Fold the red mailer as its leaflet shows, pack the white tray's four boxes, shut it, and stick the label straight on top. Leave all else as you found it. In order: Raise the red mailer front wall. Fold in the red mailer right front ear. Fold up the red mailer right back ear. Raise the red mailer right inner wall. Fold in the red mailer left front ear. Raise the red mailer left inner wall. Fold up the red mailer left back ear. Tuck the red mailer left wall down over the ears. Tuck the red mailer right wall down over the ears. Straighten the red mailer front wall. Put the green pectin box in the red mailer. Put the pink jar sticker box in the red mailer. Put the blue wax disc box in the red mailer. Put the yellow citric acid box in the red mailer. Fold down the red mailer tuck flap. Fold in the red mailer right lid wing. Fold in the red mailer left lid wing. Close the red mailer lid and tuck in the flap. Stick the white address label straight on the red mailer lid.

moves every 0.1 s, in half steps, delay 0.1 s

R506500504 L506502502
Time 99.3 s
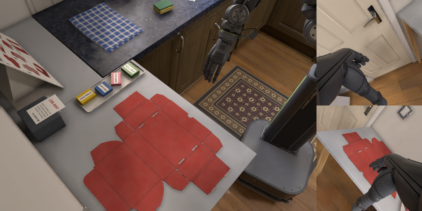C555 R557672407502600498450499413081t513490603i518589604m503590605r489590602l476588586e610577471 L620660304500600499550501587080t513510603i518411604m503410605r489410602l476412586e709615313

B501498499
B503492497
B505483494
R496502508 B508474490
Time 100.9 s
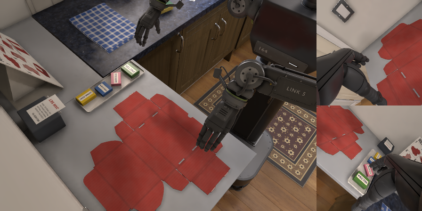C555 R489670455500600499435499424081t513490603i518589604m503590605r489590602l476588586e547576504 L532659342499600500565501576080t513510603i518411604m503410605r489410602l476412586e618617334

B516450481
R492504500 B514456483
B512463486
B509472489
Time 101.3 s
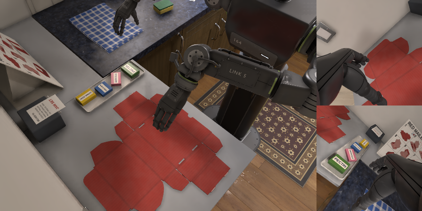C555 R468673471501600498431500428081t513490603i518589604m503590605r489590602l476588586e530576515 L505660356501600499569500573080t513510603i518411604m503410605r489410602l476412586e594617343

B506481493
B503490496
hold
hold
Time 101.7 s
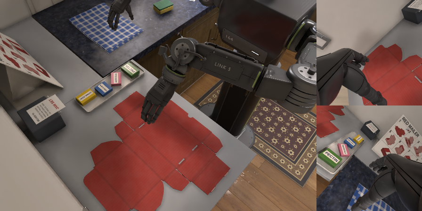C555 R464672475501600498430499429081t513490603i518589604m503590605r489590602l476588586e526576519 L500660359500600499570501572080t513510603i518411604m503410605r489410602l476412586e587617345

hold
hold
hold
hold
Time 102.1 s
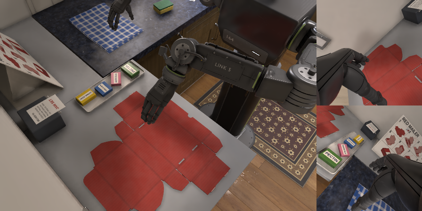C555 R464672475501600499430499429081t513490603i518589604m503590605r489590602l476588586e526576519 L500660359500600499570501572080t513510603i518411604m503410605r489410602l476412586e587617346

L502498500
hold
hold
L504500500500502500500
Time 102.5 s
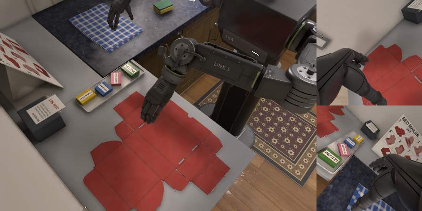C555 R464672475501600499430499429081t513490603i518589604m503590605r489590602l476588586e526576519 L500660359500600499570501572080t513510603i518411604m503410605r489410602l476412586e587617346

L506508500502508496500
L510524498506522492500
L516544492508540486500
L522562488512560484500
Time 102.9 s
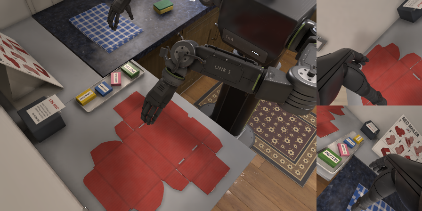C555 R464672475501600498430499429081t513490603i518589604m503590605r489590602l476588586e526576519 L500662359503600501575497566080t513510603i518411604m503410605r489410602l476412586e587618345

L528574483512574486500e537570465
L532580479512584492500e551584461
L535582473510586502500
L535578469506582510500
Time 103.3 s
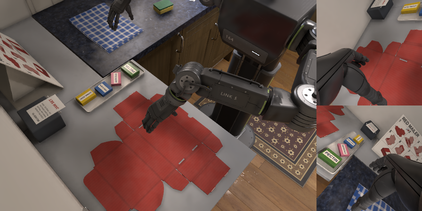C555 R464672475501600498430499429081t513490603i518589604m503590605r489590602l476588586e526576519 L505677356512599504597487522080t513510603i518411604m503410605r489410602l476412586e596632338

L533570467502572518500
L529558469498558520500
L523544474496544518500
L516528484496528514500
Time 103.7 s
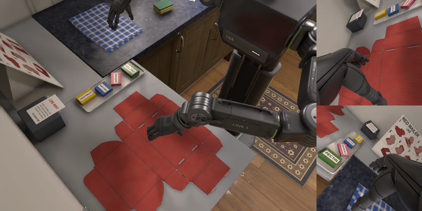C555 R464672475501600498430499429081t513490603i518589604m503590605r489590602l476588586e526576519 L510687350503600501599497485080t513510603i518411604m503410605r489410602l476412586e605643334

hold
L504504498
hold
hold
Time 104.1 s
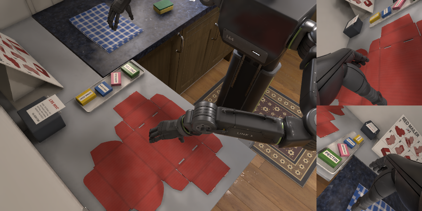C555 R464672475501600498430499429081t513490603i518589604m503590605r489590602l476588586e526576519 L510689349500600500598500479080t513510603i518411604m503410605r489410602l476412586e607644334

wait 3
L504498500
L506498500
hold
hold
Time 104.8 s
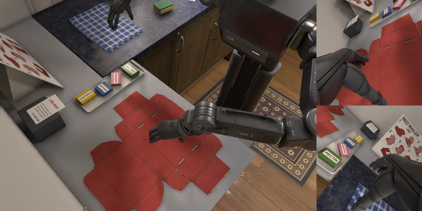C555 R464672475501600499430499429081t513490603i518589604m503590605r489590602l476588586e526576519 L511689349500600500598500479080t513510603i518411604m503410605r489410602l476412586e607644334

L504498500
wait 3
R502502500496502500500
R498510498490506502500
R496520494484510502500
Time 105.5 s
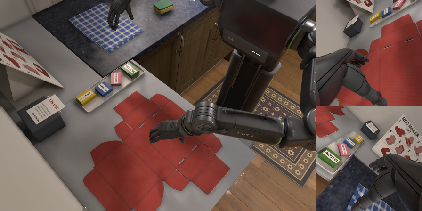C555 R464672475501600497430499429081t513490603i518589604m503590605r489590602l476588586e525578521 L511689349500600500598500479080t513510603i518411604m503410605r489410602l476412586e607644333

R494530488476514502500
R494540478470518499500
R497552462464522497500
R503562442462522493500
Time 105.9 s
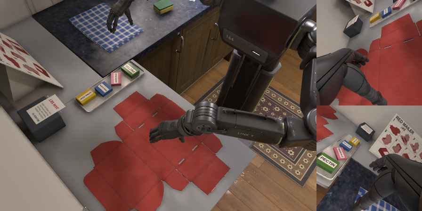C555 R463677472500599483424489436081t513490603i518589604m503590605r489590602l476588586e521589532 L511689349500600500598500479080t513510603i518411604m503410605r489410602l476412586e607644333

R512570416462520491500e443646561
R524572388464514487500e431662541
R541568361468508483500e420674512
R561558333472500481500e408670480
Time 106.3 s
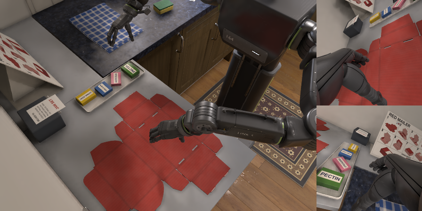C555 R464689457502592462416481449081t513490603i518589604m503590605r489590602l476588586e511615540 L511689349500600500598500479080t513510603i518411604m503410605r489410602l476412586e607645333

R584544314480490482500e397660442
R606526302488480484500e396646406
R626506302496470490500e397622372
R642490315504462498500e403588348
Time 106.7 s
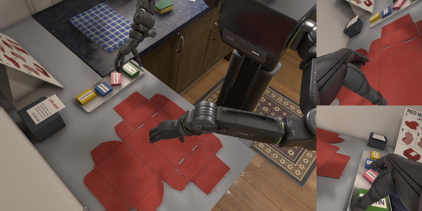C555 R478697425515587453418484445081t513490603i518589604m503590605r489590602l476588586e493641527 L511689349500600500598500479080t513510603i518411604m503410605r489410602l476412586e607644333

R649476337510456508500e413550328
R651472365518452518500e428516319
R644470395521452526500e446486319
R630472425523456532500e463466331
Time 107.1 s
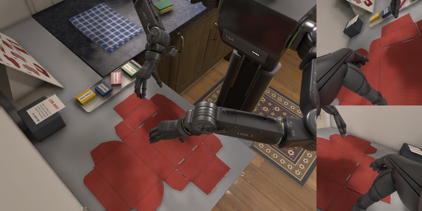C555 R502694398522590463435486426081t513490603i518589604m503590605r489590602l476588586e480647498 L511689349500600500598500479080t513510603i518411604m503410605r489410602l476412586e607644333

R611476448523460536500e479452348
R591482468521466538500e493446366
R570486481519470536500e502448388
R550488491515478532500e508450412
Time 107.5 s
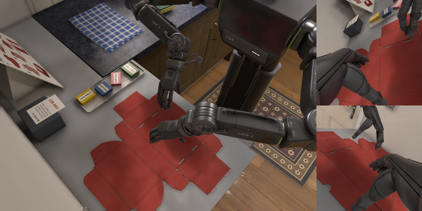C555 R520690389508598480457485411081t513490603i518589604m503590605r489590602l476588586e477638474 L511689349500600500598500479080t513510603i518411604m503410605r489410602l476412586e607644333

R534492497512484524500e507462440
R520494498508490516500e507472460
hold
hold
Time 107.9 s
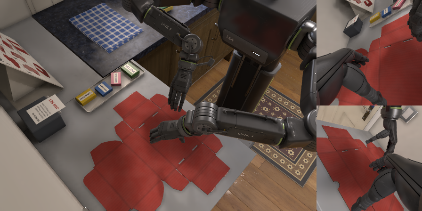C555 R525689388496599487467486407081t513490603i518589604m503590605r489590602l476588586e479633465 L511689349500600500598500479080t513510603i518411604m503410605r489410602l476412586e607644333

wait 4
R502498502 L502498502
hold
hold
R502498502m500499500
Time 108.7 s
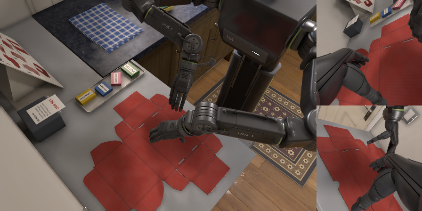C555 R525689388496599487467486406081t513490603i518589604m503590605r489590602l476588586e479633465 L511689349500600500598500479080t513510603i518411604m503410605r489410602l476412586e607644333

Ri498500500m500487500r500493501l500499501
Ri497500500m500460488r500468497l501483506
Ri496500500m501454471r501447475l505457499
Ri497500500m502466461r502456458l506448476
Rm502486470r501479463l504466460
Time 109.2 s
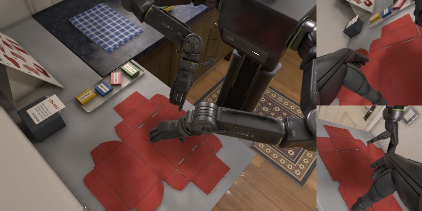C555 R525689388496599487467486406064t513490603i514589604m504544585r491543588l480554589e479633465 L511689349500600500598500479080t513510603i518411604m503410605r489410602l476412586e607644333

Rr501497481
Rr500500494l500501485
Rr500500498l500501496
R504500502t500505501i500495501r500500496l500500498 L500506502t500499500r500504500l500503502
